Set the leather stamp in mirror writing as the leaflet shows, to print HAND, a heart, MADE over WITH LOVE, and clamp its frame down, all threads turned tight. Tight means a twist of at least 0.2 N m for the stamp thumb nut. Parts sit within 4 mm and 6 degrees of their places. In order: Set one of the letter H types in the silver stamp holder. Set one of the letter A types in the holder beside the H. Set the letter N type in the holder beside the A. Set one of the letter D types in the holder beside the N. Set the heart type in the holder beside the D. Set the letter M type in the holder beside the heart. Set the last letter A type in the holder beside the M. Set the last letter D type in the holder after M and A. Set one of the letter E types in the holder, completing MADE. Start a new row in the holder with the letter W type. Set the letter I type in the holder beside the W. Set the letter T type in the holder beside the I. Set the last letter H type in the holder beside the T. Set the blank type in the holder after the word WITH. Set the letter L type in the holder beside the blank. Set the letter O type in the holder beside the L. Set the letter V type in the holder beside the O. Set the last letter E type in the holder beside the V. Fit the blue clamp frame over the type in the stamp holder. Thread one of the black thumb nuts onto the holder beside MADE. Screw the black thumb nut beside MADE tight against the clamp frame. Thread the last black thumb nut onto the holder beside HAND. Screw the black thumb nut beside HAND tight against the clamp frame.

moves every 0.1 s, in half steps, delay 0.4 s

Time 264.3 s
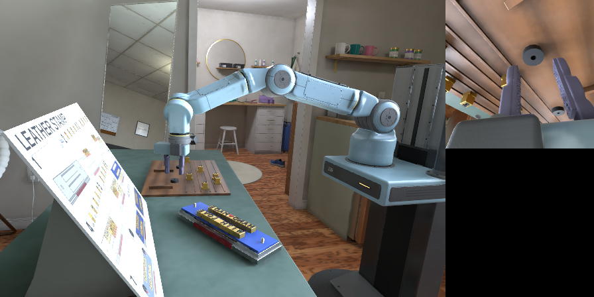C512 R468571464500600500401500517035e544495483

R498524501
R496528500
R496522500
R498514501
hold
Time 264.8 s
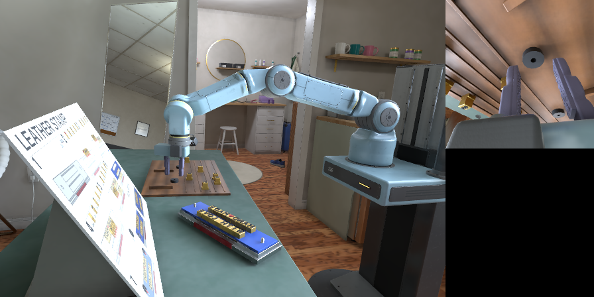C512 R468573464500600500401500516035e543496483

R500500500
R500500500499500498465
R500500500
hold
hold
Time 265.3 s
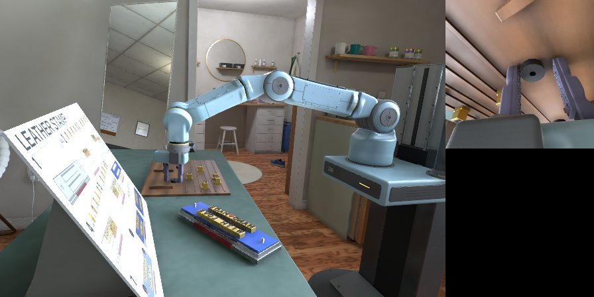C512 R468577464500600500401500516035e543499483

hold
hold
R500496500
R500482500
R500464500
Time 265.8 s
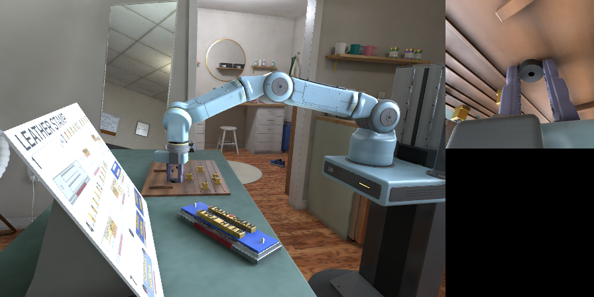C512 R467577464500600500401501516024e542500483

R500444500
R498434501
R500446500
R500466500
R500486500502500499500
